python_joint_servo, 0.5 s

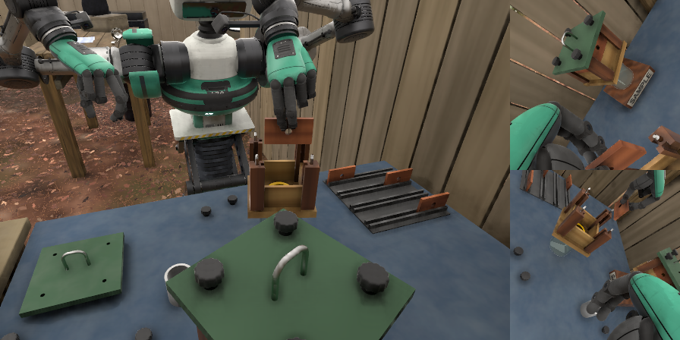R joints 132 89 -89 121 115 -80 -22, 406 -282 294, 13 -7 -99, 54 84 1, 44, tips 15 17 125, 23 76 126, 7 76 125, -10 40 66, -22 39 60. L joints 129 26 -95 89 82 -80 43, 579 41 305, 5 20 -98, -96 29 1, 3, tips 15 -36 124, 24 -54 126, 7 -55 125, -11 -43 56, -22 -42 51. Torso joints 198. Base. Camera 1057 -170 513, -82 26 -51, 30 95 0
right.servo_j([2.308, 1.559, -1.553, 2.119, 2.009, -1.388, -0.392])
right.gripper.move(0.044)
right.move_thumb(0.015, 0.017, 0.125)
right.move_index(0.023, 0.076, 0.126)
right.move_middle(0.007, 0.076, 0.125)
right.move_ring(-0.010, 0.040, 0.066)
right.move_little(-0.022, 0.039, 0.060)
left.servo_j([2.249, 0.461, -1.653, 1.557, 1.426, -1.397, 0.755])
left.gripper.move(0.003)
left.move_thumb(0.015, -0.036, 0.124)
left.move_index(0.024, -0.054, 0.126)
left.move_middle(0.007, -0.055, 0.125)
left.move_ring(-0.011, -0.043, 0.056)
left.move_little(-0.022, -0.042, 0.051)
torso.move(0.198)
base.move(0.000, 0.000, 0.000)

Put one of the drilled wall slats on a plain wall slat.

right.servo_j([2.309, 1.559, -1.552, 2.118, 2.011, -1.389, -0.393])
right.move_little(-0.021, 0.039, 0.059)
left.servo_j([2.246, 0.431, -1.674, 1.528, 1.421, -1.365, 0.759])
left.gripper.move(0.000)
left.move_thumb(0.017, -0.048, 0.121)
left.move_index(0.022, -0.047, 0.123)
left.move_middle(0.006, -0.050, 0.123)
left.move_ring(-0.010, -0.043, 0.056)
left.move_little(-0.022, -0.042, 0.052)
